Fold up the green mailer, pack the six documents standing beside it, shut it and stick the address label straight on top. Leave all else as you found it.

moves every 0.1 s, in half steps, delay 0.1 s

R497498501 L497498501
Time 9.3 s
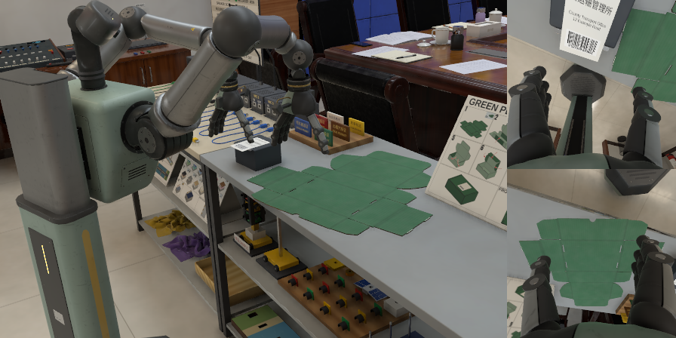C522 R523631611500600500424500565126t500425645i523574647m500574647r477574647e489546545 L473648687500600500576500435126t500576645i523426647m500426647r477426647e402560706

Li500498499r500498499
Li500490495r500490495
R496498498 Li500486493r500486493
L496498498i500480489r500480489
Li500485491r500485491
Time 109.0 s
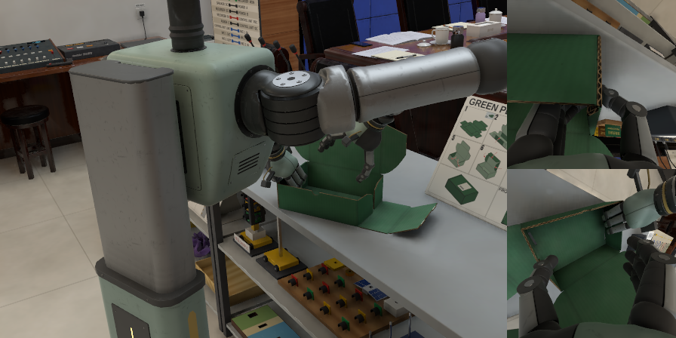C522 R550644607456579543436439546098t500440645i523555647m500556647r477555647e599563506 L516675633528589535422501562003t500515643i523493646m500494645r477496643e447576652

R490502531512490502500t500507500i500489500m500489500r500489500
R489504528511490501500t500507500i500489500m500489500r500489500
R487502529511492501500t500508500i500489500m500489500r500489500e496508525
R483502532508494502500t500509500i500489500m500489500r500488500e497506528
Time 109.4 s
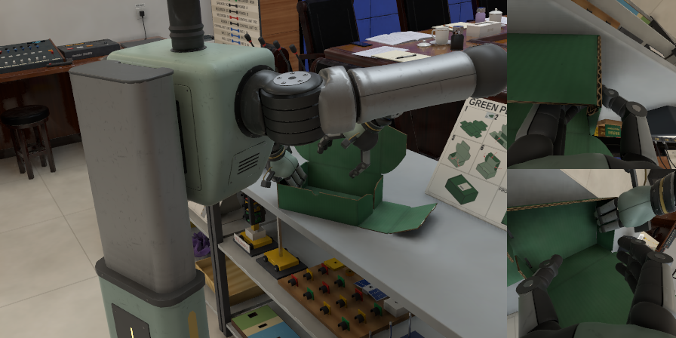C522 R548644613452575545433435537080t500446646i523544647m500544647r477543647e599565510 L516675633528589535422501562003t500515643i523493646m500494645r477496643e447575652

R476502532507496504500t500510500i500488500m500489500r500488500e491512534
R472502535504496505500t500510500i500488500m500489500r500488500
R469502536502498505500t500510500i500495500m500494500r500495500
R467502537501500507500t500509500i500495500m500494500r500495500
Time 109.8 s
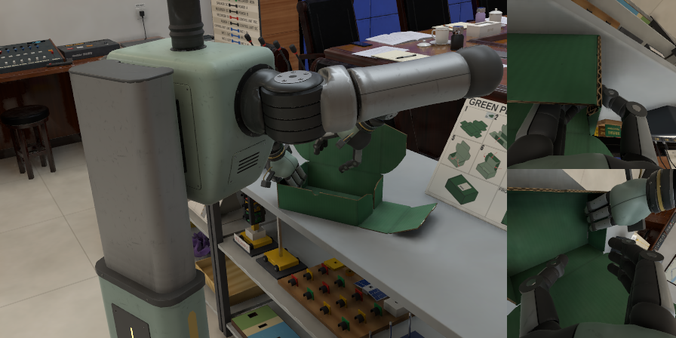C522 R543645621448572546434432532057t500456646i523530647m500531647r477530647e597568518 L516675633528589535422501562003t500515643i523493646m500494645r477496643e447575652

R464502537501500507500t500510500
R464500537501500507500t500511500
R464500537501500507500t500504499i500497499m500497499r500497499
R465502536501500507500t500512496i500492498m500492498r500493498e483514541 Lt500477489i500512495
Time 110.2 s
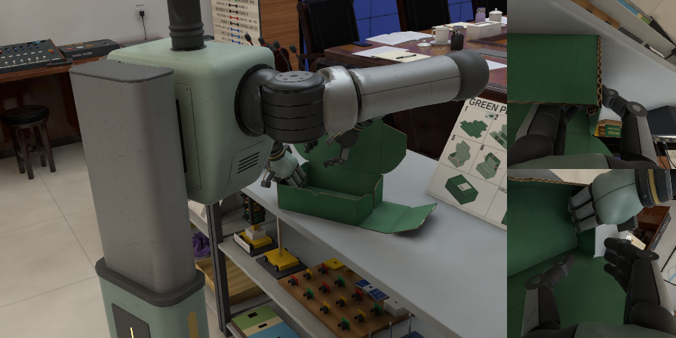C522 R535645630444569546438428532042t500467646i523527647m500527647r477526647e594571526 L516675633528589535422501562003t500515643i523493646m500494645r477496643e447575652

R464502537501498507500t500503500i500499500m500499500r500500499e477512542
R464500537501500507500t500505499i500499500m500499500r500499500e478512541
R466502534502500505500t500500501i500503501m500503501r500503501
R468506530502500505500
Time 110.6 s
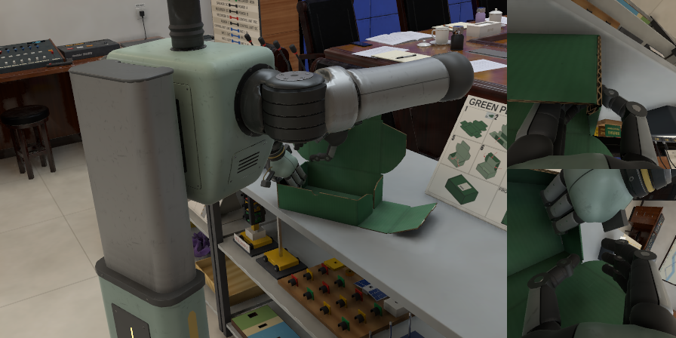C522 R528646638440566546442425532033t500473644i523524646m500524646r477524646e589574535 L516675634528589535422501562003t500515643i523493646m500494645r477496643e447576652

R475504525502500505500m500502500
R481508515
R485512508i500501500m500501500r500501500
R486512506
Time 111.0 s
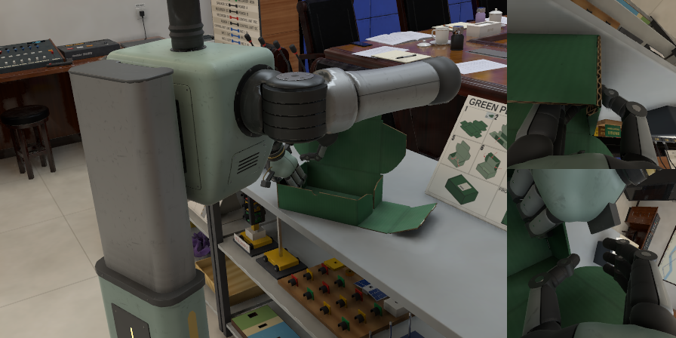C522 R523648643438564546444423531035t500472645i523525647m500526647r477525646e586577539 L516675633528589535422501562003t500515643i523493646m500494645r477496643e447575652

R487512507
R488510505
R492506502
hold
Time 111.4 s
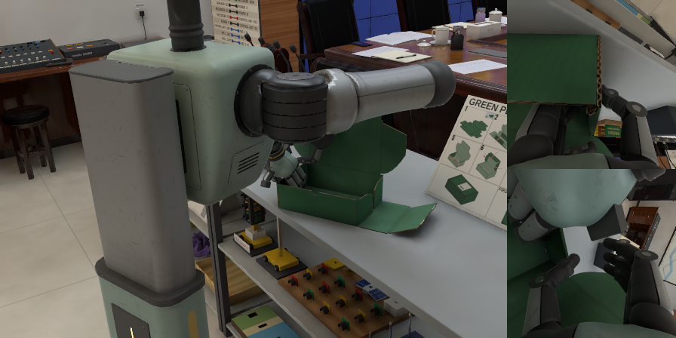C522 R520651645438564546444423531036t500472645i523526647m500526647r477526646e585579541 L516675634528589535422501562003t500515643i523493646m500494645r477496643e447575652

Li500513494
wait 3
R499498497
R500498496
hold
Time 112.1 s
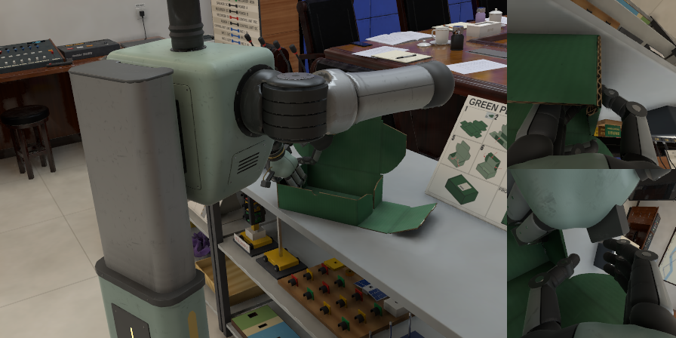C522 R520651645438564546444423531036t500472645i523526647m500526647r477526646e585579541 L516675634528589535422501562003t500515643i523493646m500494645r477496643e447575652

hold
hold
R497506501
R496512503500502500500
R497512501
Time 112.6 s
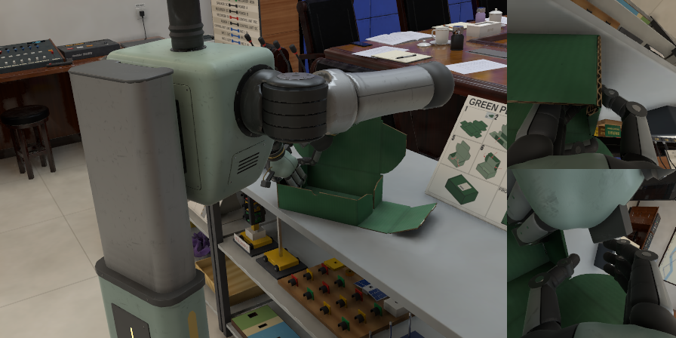C522 R520653645439564547444423532036t500472645i523526647m500526647r477526646e585580541 L516675634528589535422501562003t500515643i523493646m500494645r477496643e447575652

R500510500
R501510498 L499500497
R499510497t500499500
R497510496t500498501
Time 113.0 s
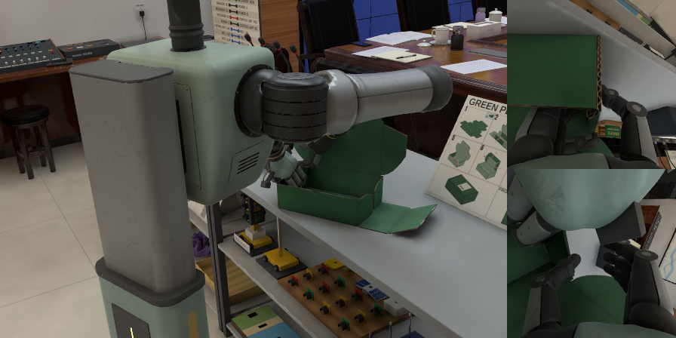C522 R520654645439564547444423531033t500476644i523526647m500526647r477526646e584581542 L516675633528589535422501562003t500515644i523493646m500494645r477496643e447576652

R497514496t500496501
R497516496
R497518496t500492502 L499500497
R497520496t500490503
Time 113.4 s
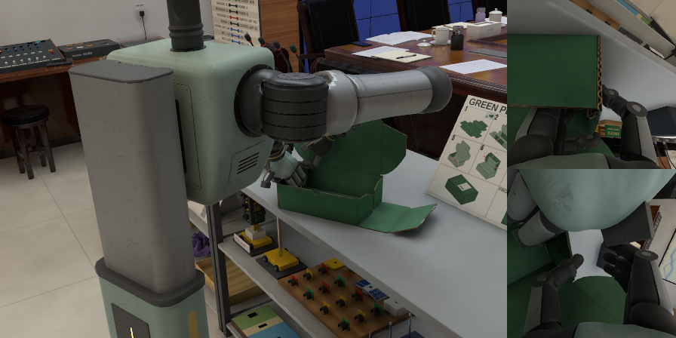C522 R520655645439564547444423531028t500480643i523526647m500526647r477526646e584582542 L516675633528589535422501562003t500516644i523493646m500495645r477496643e447576652

R497524496t500487503
R497526496t500484504
R497528496t500481504 L501502498
Rt500478505
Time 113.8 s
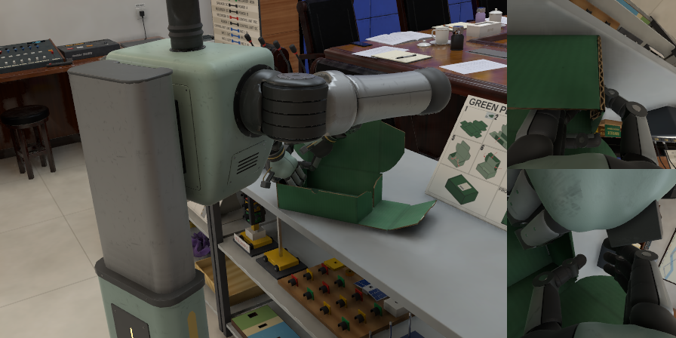C522 R520656645439564547444423531024t500484641i523526647m500526647r477526646e584582542 L515675634528589535422501562003t500516644i523493646m500495645r477497643e447576652

Rt500474506 Li500513494r500515491
Rt500472506
Rt500469506
R497526496t500467506
R498530495t500465505
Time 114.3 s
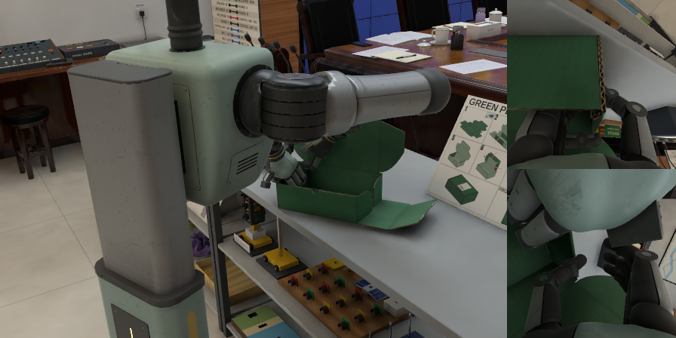C522 R520656645439564547444423531025t500483642i523526647m500526647r477526646e584582542 L515675634528589535421501562003t500516644i523493646m500495645r477497643e447576652

R498534495t500463505
R500538496t500461504
R500542496t500458504
R501546494t500456504
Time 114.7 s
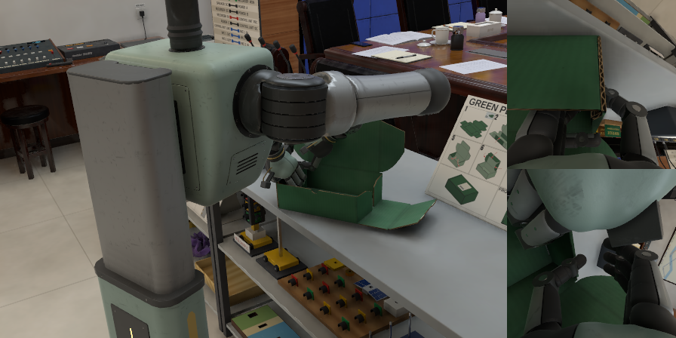C522 R520656645439563548444423530025t500483641i523526647m500526647r477526646e584583542 L515675634528589535421501562003t500516644i523493646m500495645r477497643e447576652

R501548494t500454503
R501550494t500452503
R501554494 L501500498
R502556492
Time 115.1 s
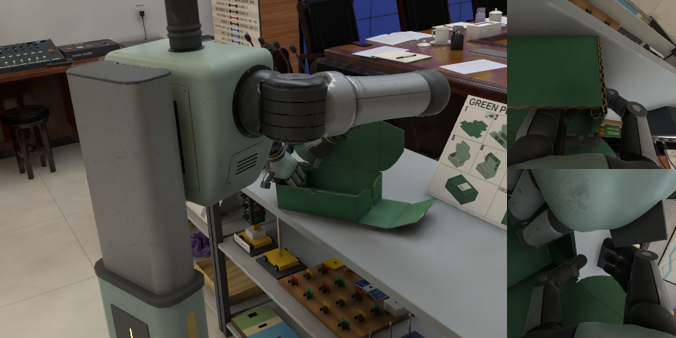C522 R520657645439563548444423530024t500485640i523526647m500526647r477526646e584583542 L515675634528589535421501562003t500516644i523493646m500494645r477497643e446576652

R502558492
hold
hold
hold
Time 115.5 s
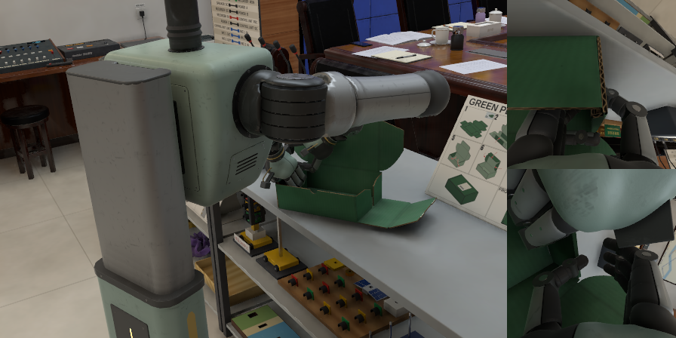C522 R520658645439563548444423530022t500486639i523526647m500526647r477526646e584584542 L515675634528589535422500562003t500516644i523493646m500494646r477496643e446576652

L501502498t500481492i500512494m500511494r500513493
Lt500484494i500510495m500510495r500511494
L501504498t500487495i500509496m500508496r500510495
R501554494 L501506498t500488496i500508496m500507496r500509495
L501508498498500499500t500489496i500507496
Lt500490497i500507497m500506497r500508496
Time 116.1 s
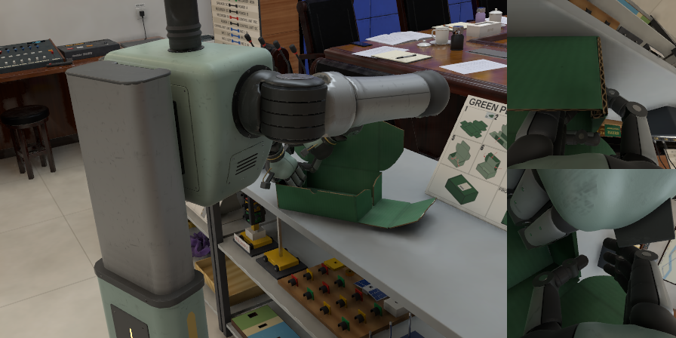C522 R521658645439563548444423530022t500486639i523526647m500526647r477526646e583584542 L515676633529589535421501562004t500516644i523492646m500494645r477496643e446577652

L501508498i500506497
Lt500490497m500505497
Lr500507496
Li500505498m500505498
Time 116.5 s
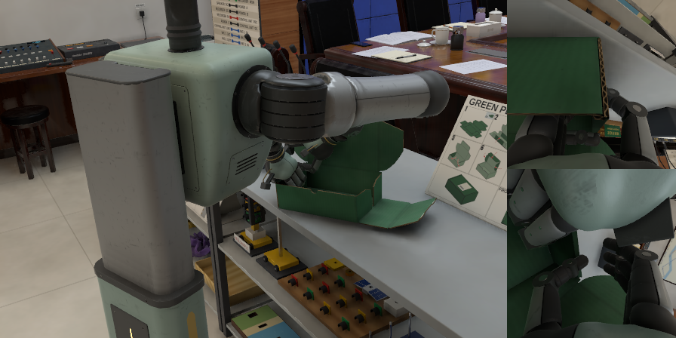C522 R521658645439563548444423530022t500486639i523526647m500526647r477526646e583584542 L515676634529589536421501562005t500517644i523492646m500494645r477496643e446577652

hold
hold
L501502503500500500500
hold
Lt500490497
hold
L501502503
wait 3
R503524490 L500504500t500493497i500504498m500503498r500505497
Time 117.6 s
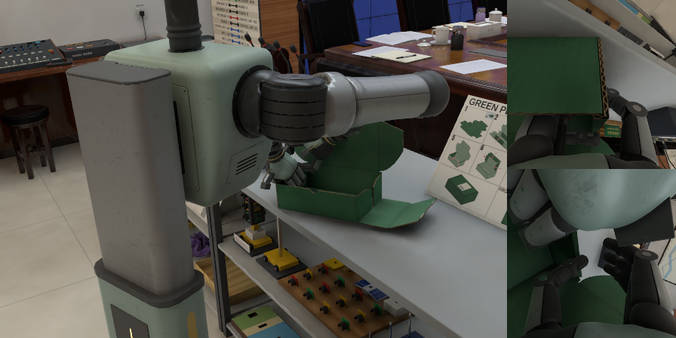C522 R521658645439563548444423530023t500486639i523526647m500526647r477526646e583584542 L515676633529589536421501562005t500517644i523492646m500494645r477496643e446577652

R506496489496498500500t500446504i500504500m500504500r500503500 L501504498t500498499i500501499m500501499r500501499
R505476491497496501500t500446501i500507500m500507500r500507500 L501504498t500501500i500499500m500499500r500501500
R511464488t500450497i500510500m500510500r500510500 L499502497r500501500
R520462475496500498500t500456493i500511500m500511500r500511500 L499500497t500501500i500498501m500499500r500499500
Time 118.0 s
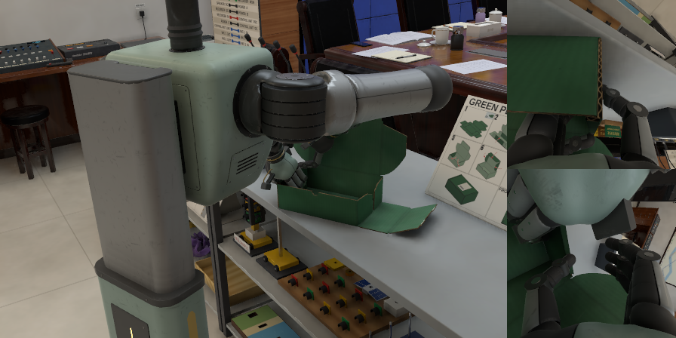C522 R522652644439564545443424531067t500448646i523532647m500532647r477532646e585580540 L516676634529589535421501562007t500518644i523492645m500493646r477495644e447577652

R525454466496500495500t500490498i500511500m500512500r500512500e519458476 Lt500501500m500499500
R540464447490502493500t500513502i500512500m500512500r500512500e524454463 Lt500504500i500495501m500497500r500497500
R552478433487504491500i500512500m500512500r500512500e529456454 Lt500508500i500487501m500490501r500489501
R558488427486506488500t500509502i500512500m500511500r500511500 Lt500512500i500481501m500484501r500484502
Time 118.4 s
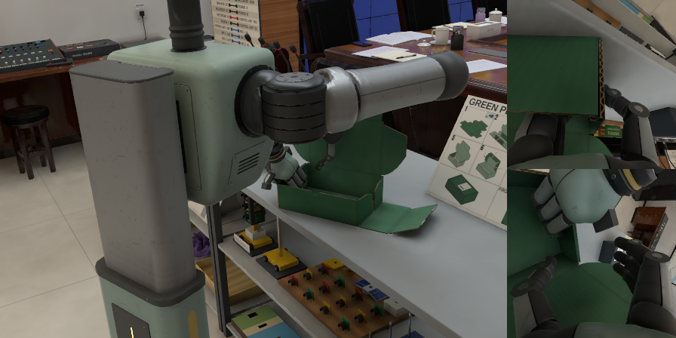C522 R531645634443570542440429537087t500441644i523546647m500546647r477546647e591571532 L516676633529589535421501562015t500522644i523489645m500489646r477491644e447577652

R562486427486506488500t500499501i500511500m500511500r500511500 L499500497i500478500m500485500r500484502
R561490428485506490500t500493501i500511500m500511500r500511500 L499498497t500505500i500487500m500490500
R562490431487504491500t500490500i500511500m500512500r500512500 L497494496t500501500i500492500r500494501
R565492435489502492500t500489500i500511500m500512500r500512500e515474451 L497486496t500498501i500500501
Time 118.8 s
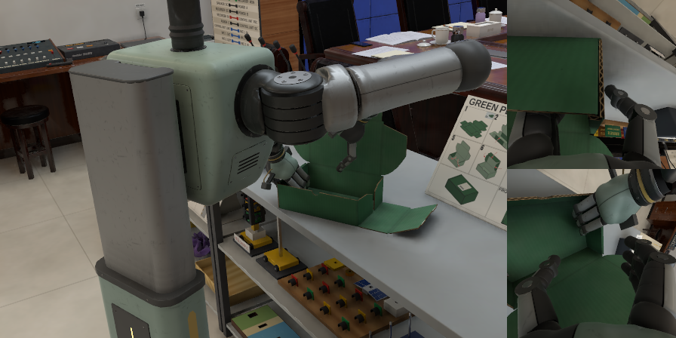C522 R545643618451578538437438546105t500438645i523560647m500560647r477560647e596564519 L516675633529589535421501562037t500530645i523470646m500475646r477476646e447576652

R566494440492500494500t500491499i500508499e511476454 L496478495i500503501
R565498446496498498500t500494500e511488454 L497470494t500498500i500504500
R569498448500494500500t500498500e508494455 L495464493i500503500
R569500451500494500500i500501500e507494458 L495462493i500502500
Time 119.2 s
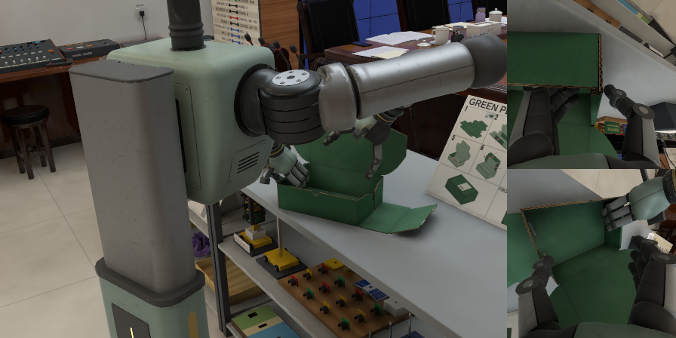C522 R560642606452581535434441547121t500430645i523568647m500569647r477568647e599560507 L515669632529589535421501562036t500528645i523473646m500474646r477474646e447572652

R568500453500494500500e506500463 L493464492499500502500
R568498453501494503500e505498466 L496462491e506460497
R568502455501496503500e502496471 L499464493497500501500e512448495
R561508458503496504500e502500476 L509470491492498507500
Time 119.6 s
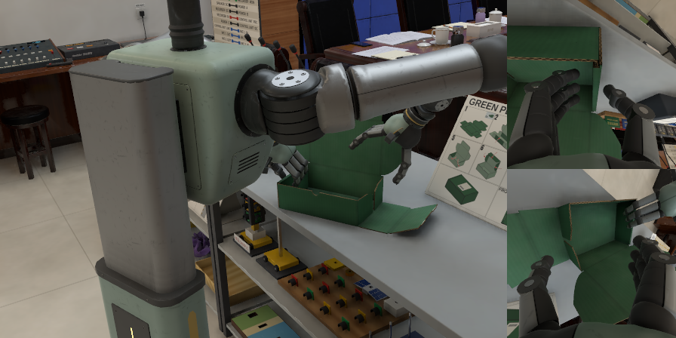C522 R575642596450580534434439544121t500430645i523569647m500569647r477568647e600560498 L515661630529589534422501562035t500528645i523474647m500474646r477474646e448564651

R558510461503496506500 L522474493485496510500
R553516465505498507500 L536482492480494516500
R547520468506500510500 L545488492474494518500
R544524469506500510500 L550490491472494519500
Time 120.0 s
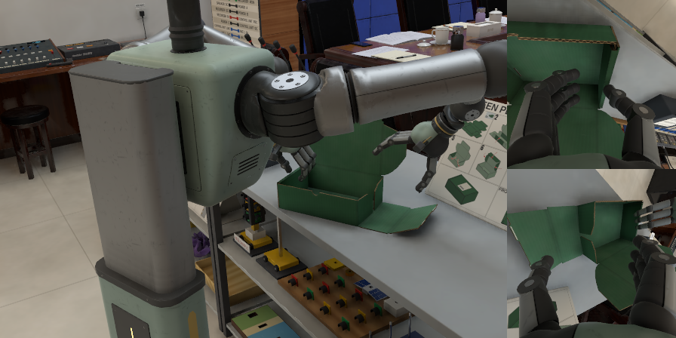C522 R587645588444575536437434540121t500430645i523569647m500569647r477568647e601562493 L522657629517596522419502559035t500528645i523474647m500474646r477474646e453561649

R540522472508500511500 L549492490471494521500e553486476
R537524472508500511500 L543498491473494520500e562480470
R532524474508500511500 L537504495479496514500e553498474
R520528484506500510500 L522520496486498509500e536518483
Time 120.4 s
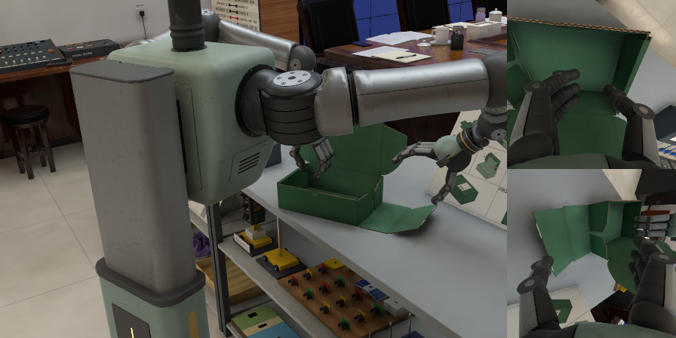C522 R596650582438567540443426536121t500430645i523569647m500569647r477568647e601566491 L532657627503600503416501555035t500528645i523474647m500474646r477474646e465558644

R511530492508500511500 L510536498493498505500e523528492
R505530496508500511500 L500546500e516532495
R502530496508502511500 L498550499e510530498
R500530496508502511500 L498548499
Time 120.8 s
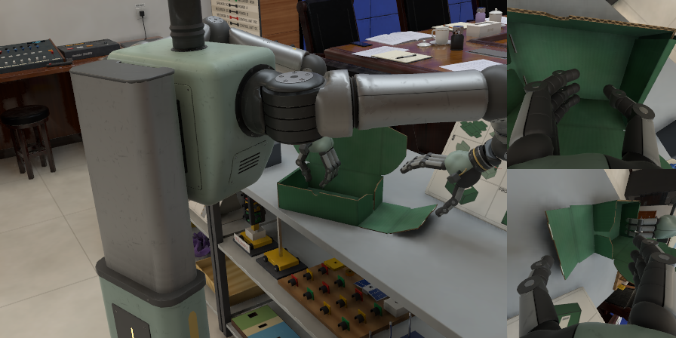C522 R598658581432559544451419532121t500430645i523569647m500569647r477568647e601573493 L533668626500600499416501554035t500528645i523474647m500474646r477474646e468564643

R501530494508500511500 L498546499
R501518498505500507500 L498528499
hold
hold
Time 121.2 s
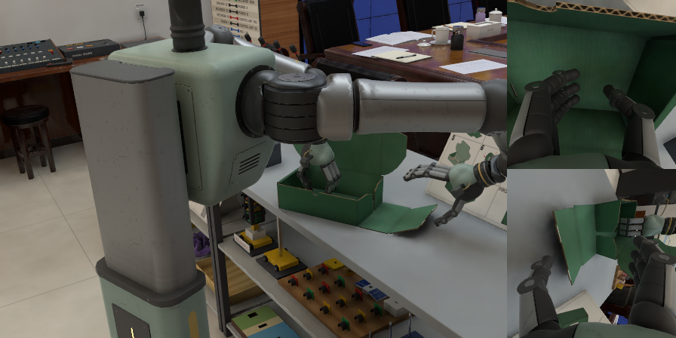C522 R599662581429554545455416529121t500430645i523569647m500569647r477568647e601578494 L534673626500600499416501554035t500528645i523474647m500474646r477474646e469568642

L496498500
hold
hold
R497498501 L496500500
R495498502
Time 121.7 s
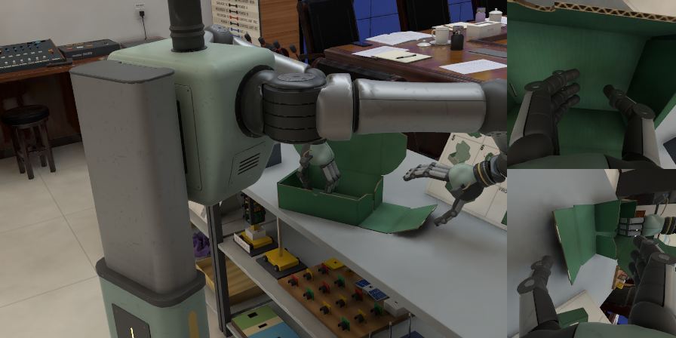C522 R599662581429554546455416529121t500430645i523569647m500569647r477568647e601578494 L534673626501600500416501554035t500528645i523474647m500474646r477474646e469568642

hold
L496498500
hold
hold
L498518495
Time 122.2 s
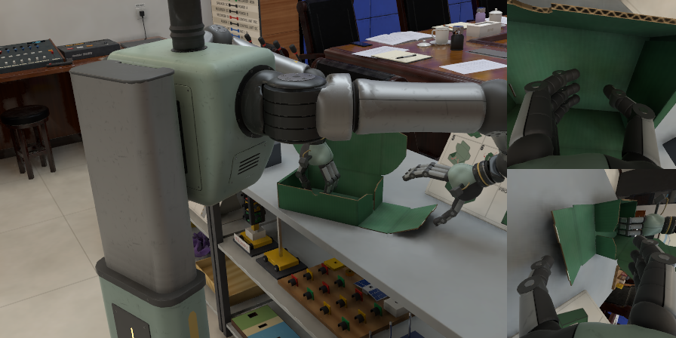C522 R599662581429554546454416529121t500430645i523569647m500569647r477568647e601578494 L533673626501600500416501554035t500528645i523474647m500474646r477474646e469568642

L497538489498502499500
R491506495 L496538491
R483512493 L496524498
R470512505501502503500 L498520499501500498500
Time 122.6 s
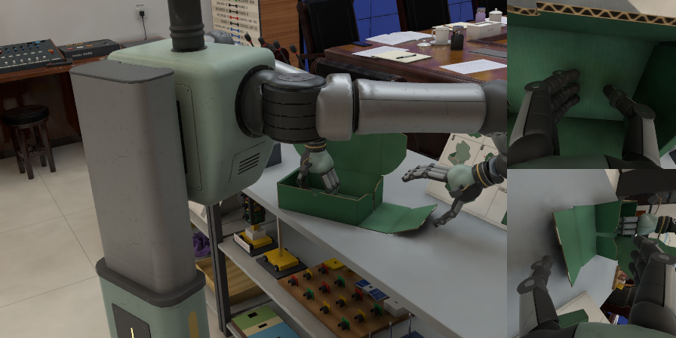C522 R597663580429554546454416529121t500430645i523569647m500569647r477568647e601579493 L533679625501600499416501555035t500528644i523474646m500474646r477475646e470572642

R459508521503502504500 L498522499t500500501
R454504530503500504500 Lt500501501
R456500531503500504500 L496522500t500497500i500501500m500501500r500501500
R458492527503500504500 Lt500494499i500503500m500503500r500503500
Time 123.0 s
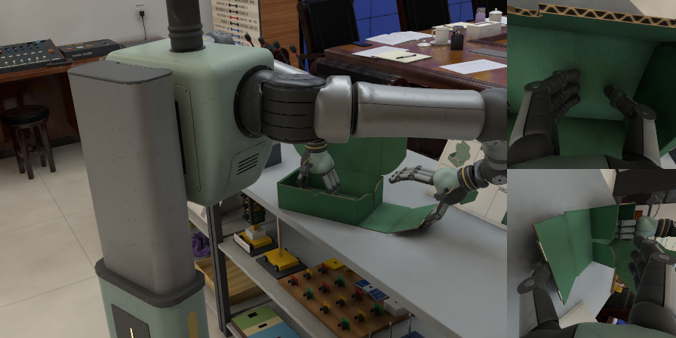C522 R588664585428551547457414528121t500430645i523569647m500569647r477568647e600582493 L533679625501600500416500555036t500528644i523475646m500475646r477475646e471572641

R462486525503500506500 Lt500492499i500504500m500504500
R467478523505500507500 Lt500491498r500504499
R468474521506500510500
R472470519509500512500 Lt500492499
